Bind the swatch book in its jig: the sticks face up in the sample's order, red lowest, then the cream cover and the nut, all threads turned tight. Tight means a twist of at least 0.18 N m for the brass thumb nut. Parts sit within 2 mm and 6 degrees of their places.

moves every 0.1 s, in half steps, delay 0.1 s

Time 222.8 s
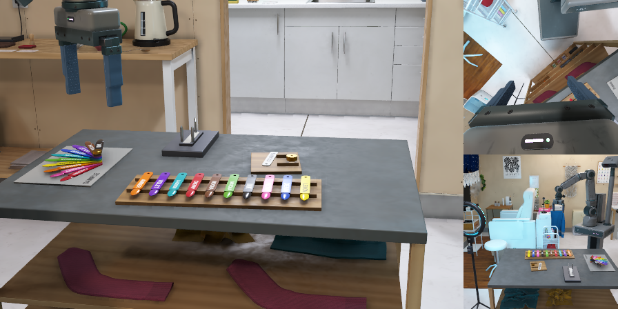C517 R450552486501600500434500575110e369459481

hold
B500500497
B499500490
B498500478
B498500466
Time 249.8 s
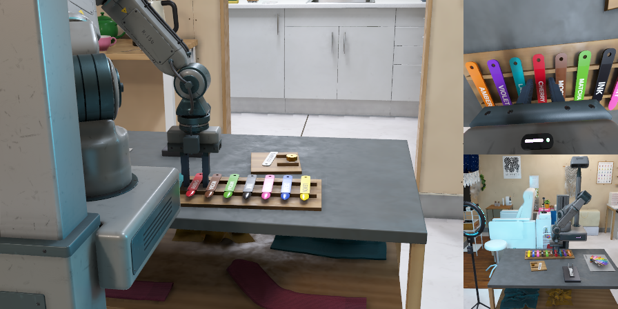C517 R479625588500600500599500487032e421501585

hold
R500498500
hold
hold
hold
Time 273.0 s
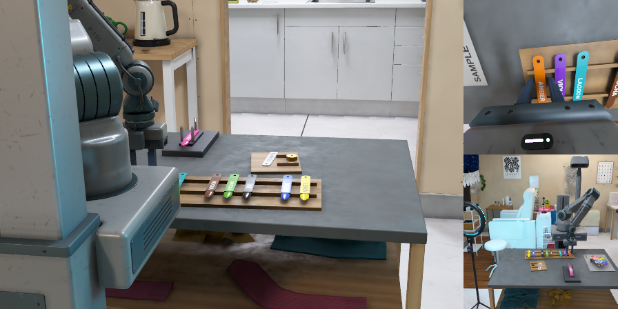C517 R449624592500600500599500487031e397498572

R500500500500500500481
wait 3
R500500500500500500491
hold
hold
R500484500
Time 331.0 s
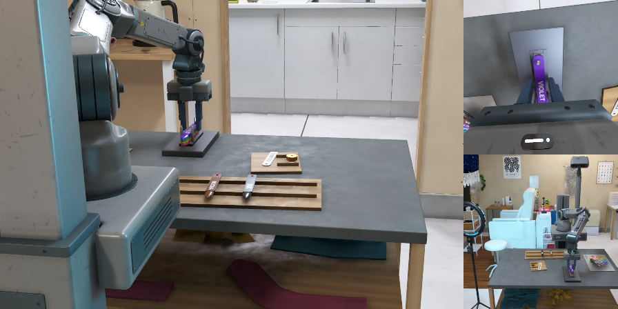C517 R471616673500600500598500481031e427533600

R501468494e490484494
R507454469
R512452437
R518466406
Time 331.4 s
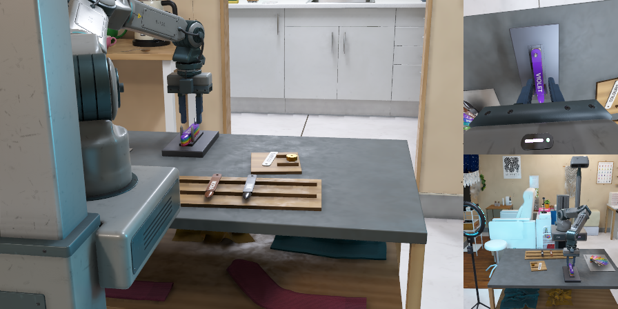C517 R471609669500600500598500481031e425529599

R522486388500498500500
R525498380e469438466
R526500378498496499500e477444468
R526500378e488448470
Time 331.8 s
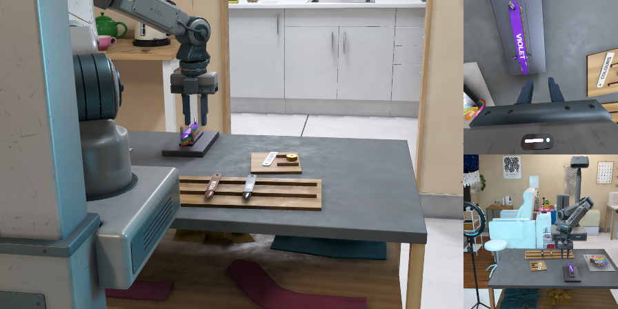C517 R476606645500600501598500482031e418513592

R525502380497496501500e498448468
R525510380e506454474
R525516380500498500500e513460478
R525524383500498500500
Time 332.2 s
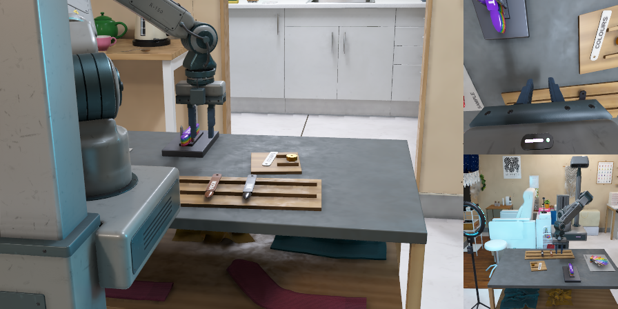C517 R482608620500600500599500484031e417502585

R524528384
R523530390498498499500
R519530402
R515522428498498499500
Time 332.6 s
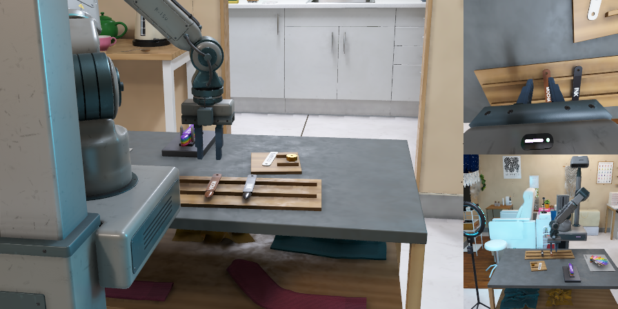C517 R487614596500600501599500486031e423495582

R510514455e520500502
R506506478
hold
R500500500
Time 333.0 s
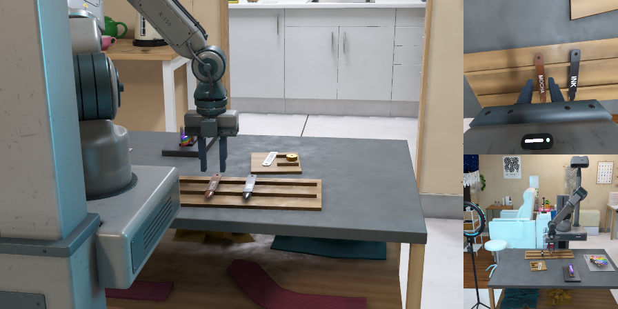C517 R489616587500600500599500486031e428494582

hold
hold
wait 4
R500512500
R502522501
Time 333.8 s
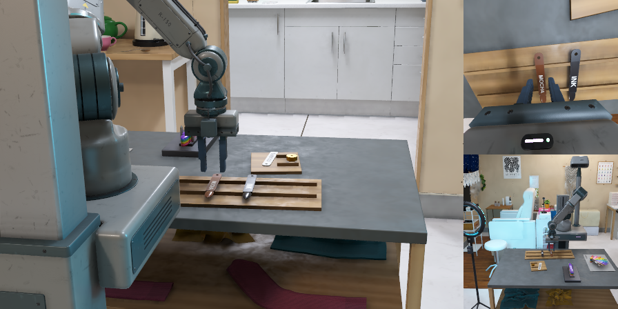C517 R489616587500600500599500487031e428494582

R502530501
R502530501
R500522500
R500514500
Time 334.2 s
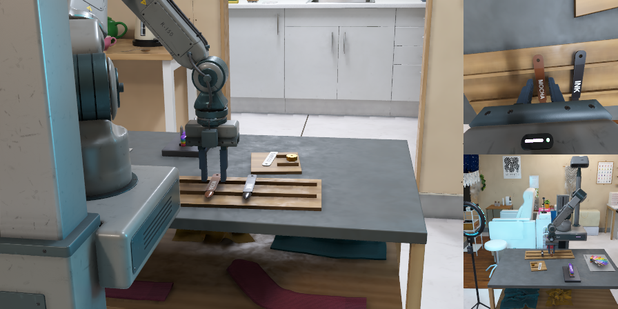C517 R489623588500600500599500487031e430497585

hold
R500502500
hold
R500500500500498500481
R500500500
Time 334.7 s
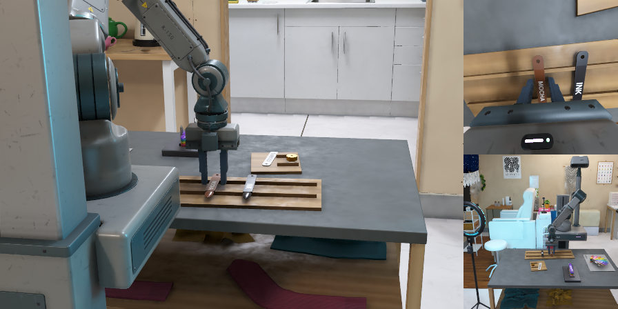C517 R489624588500600500599500486031e431499586

hold
hold
hold
R500500500499500502491
hold
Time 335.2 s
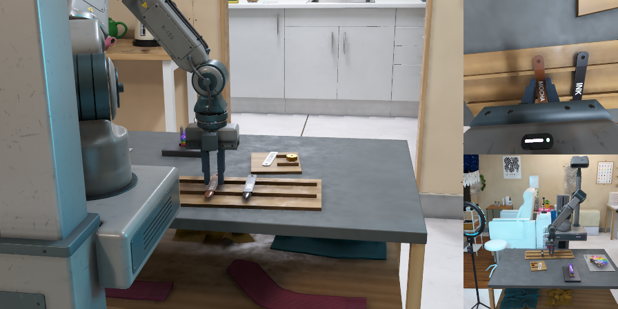C517 R489624588500600500599500487019e431499586

hold
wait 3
R498502499
hold
R498502499500500500500
